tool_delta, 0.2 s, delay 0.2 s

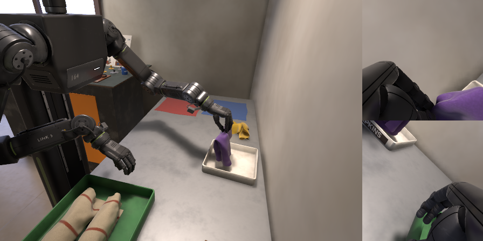R -184 492 548, 14 99 -4, 96 -14 -25, 30, tips 12 18 104, 18 61 105, 4 61 105, -11 61 102, -23 63 91. L 193 415 695, 35 92 -17, -83 39 40, 0, tips 11 -27 105, 17 -39 104, 5 -40 106, -11 -39 103, -23 -40 92. Base. Camera 1383, 1 48 88, 100 -3 0

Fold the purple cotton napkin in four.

R500500500500500500501t500500500i500500500m500501500r500500500 L517515457492508524500t505472488i500513494m500508496r500501500l500499500 B500500500
